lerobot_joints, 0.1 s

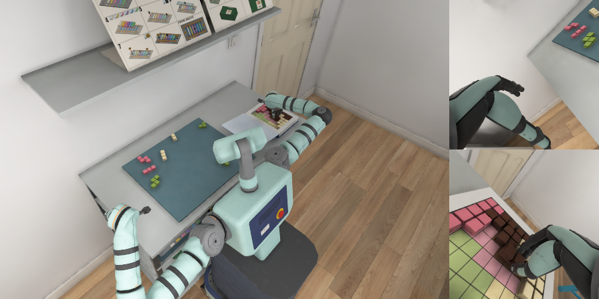R joints 95 122 -91 108 99 -98 133, 388 -624 45, 2 1 -100, -2 -100 -1, 17, tips 12 24 105, 18 53 106, 3 54 106. L joints -28 84 89 128 138 -118 74, 338 418 197, 0 0 -100, -100 -10 0, 81, tips 13 10 103, 18 -89 104, 3 -90 105. Torso joints 134. Base. Camera -238 533 1134, 44 -51 -74, -73 -68 3
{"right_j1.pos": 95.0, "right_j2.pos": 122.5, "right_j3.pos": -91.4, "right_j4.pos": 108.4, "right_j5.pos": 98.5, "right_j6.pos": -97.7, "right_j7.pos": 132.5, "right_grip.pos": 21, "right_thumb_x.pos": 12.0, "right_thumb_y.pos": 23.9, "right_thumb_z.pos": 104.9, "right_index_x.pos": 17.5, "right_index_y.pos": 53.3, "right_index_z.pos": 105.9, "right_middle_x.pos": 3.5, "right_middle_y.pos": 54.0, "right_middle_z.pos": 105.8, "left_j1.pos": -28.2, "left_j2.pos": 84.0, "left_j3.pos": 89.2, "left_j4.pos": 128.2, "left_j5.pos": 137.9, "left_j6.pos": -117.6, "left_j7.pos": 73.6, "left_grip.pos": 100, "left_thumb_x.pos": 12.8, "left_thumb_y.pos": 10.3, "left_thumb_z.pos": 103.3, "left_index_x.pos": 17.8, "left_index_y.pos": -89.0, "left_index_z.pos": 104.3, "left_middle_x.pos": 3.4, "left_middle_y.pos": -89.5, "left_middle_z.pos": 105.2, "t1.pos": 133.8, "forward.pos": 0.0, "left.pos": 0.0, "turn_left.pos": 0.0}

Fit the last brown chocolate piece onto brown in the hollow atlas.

{"right_j1.pos": 95.0, "right_j2.pos": 122.5, "right_j3.pos": -91.4, "right_j4.pos": 108.4, "right_j5.pos": 98.5, "right_j6.pos": -97.7, "right_j7.pos": 132.6, "right_grip.pos": 3, "right_thumb_x.pos": 12.5, "right_thumb_y.pos": 27.4, "right_thumb_z.pos": 104.4, "right_index_x.pos": 17.5, "right_index_y.pos": 51.3, "right_index_z.pos": 105.4, "right_middle_x.pos": 3.4, "right_middle_y.pos": 52.5, "right_middle_z.pos": 104.4, "left_j1.pos": -28.2, "left_j2.pos": 84.0, "left_j3.pos": 89.2, "left_j4.pos": 128.2, "left_j5.pos": 137.9, "left_j6.pos": -117.6, "left_j7.pos": 73.6, "left_grip.pos": 100, "left_thumb_x.pos": 12.8, "left_thumb_y.pos": 10.3, "left_thumb_z.pos": 103.3, "left_index_x.pos": 17.8, "left_index_y.pos": -89.0, "left_index_z.pos": 104.3, "left_middle_x.pos": 3.4, "left_middle_y.pos": -89.5, "left_middle_z.pos": 105.2, "t1.pos": 133.8, "forward.pos": -0.2, "left.pos": -0.1, "turn_left.pos": 0.0}
